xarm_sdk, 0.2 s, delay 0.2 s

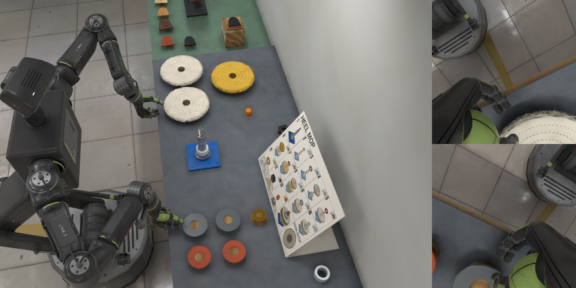R 435 -307 836, 82 -16 -54, -53 10 -84, 22, tips 15 28 124, 24 66 125, 6 65 125, -10 41 66, -22 39 60. L 408 241 855, 85 14 -50, 49 8 87, 38, tips 15 -21 124, 24 -73 125, 6 -73 125, -10 -40 66, -22 -39 60. Base. Camera 498 -975 2182, 7 59 -80, 99 -15 -2
right.set_servo_cartesian([435.4, -307.3, 836.2, -122.9, -0.1, -101.1])
right.set_gripper_position(195)
right.move_thumb(15.0, 28.4, 124.4)
right.move_index(23.6, 65.5, 125.4)
right.move_middle(5.9, 65.4, 125.0)
right.move_ring(-10.0, 40.7, 66.3)
right.move_little(-21.5, 39.2, 60.0)
left.set_servo_cartesian([407.7, 240.8, 855.5, 120.1, 0.1, 99.4])
left.set_gripper_position(334)
left.move_thumb(15.0, -20.7, 123.9)
left.move_index(23.6, -73.3, 125.4)
left.move_middle(6.4, -73.5, 125.2)
left.move_ring(-10.0, -40.1, 66.1)
left.move_little(-21.6, -39.2, 59.6)
base.move(0.0, 0.0, 0.0)

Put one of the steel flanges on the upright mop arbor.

right.set_servo_cartesian([462.8, -308.8, 831.4, -122.3, -0.3, -101.2])
right.set_gripper_position(147)
right.move_thumb(15.0, 33.4, 124.4)
right.move_index(23.6, 60.5, 125.4)
right.move_middle(5.9, 60.8, 125.4)
right.move_ring(-10.0, 40.9, 66.3)
right.move_little(-20.8, 39.2, 59.9)
left.set_servo_cartesian([407.9, 240.9, 855.3, 120.0, 0.2, 99.4])
left.set_gripper_position(336)
left.move_thumb(15.1, -20.5, 123.9)
left.move_index(23.5, -73.5, 125.5)
left.move_middle(6.4, -73.7, 125.3)
left.move_ring(-10.0, -40.1, 66.0)
left.move_little(-21.5, -39.3, 59.6)
base.move(0.1, -0.1, 0.0)
